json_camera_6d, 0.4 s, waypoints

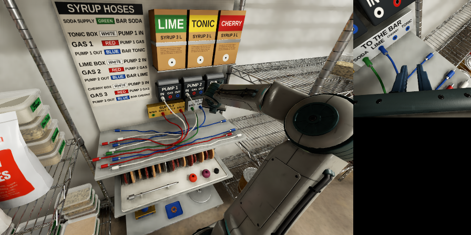R 200 -47 781, 24 20 95, 94 20 -28, 18. Base. Head -23 34. Camera 532, 0 -83 -56
{"arm": {"position": [0.200, -0.047, 0.781], "rotation": [0.241, -0.960, 0.142, 0.941, 0.196, -0.276], "gripper": 0.018}, "base": [0.000, 0.000, 0.000], "head": [-0.405, 0.594]}

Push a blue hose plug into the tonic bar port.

{"arm": {"position": [0.223, -0.052, 0.804], "rotation": [0.436, -0.899, 0.051, 0.786, 0.353, -0.508], "gripper": 0.018}, "base": [0.000, 0.000, 0.000], "head": [-0.404, 0.595]}
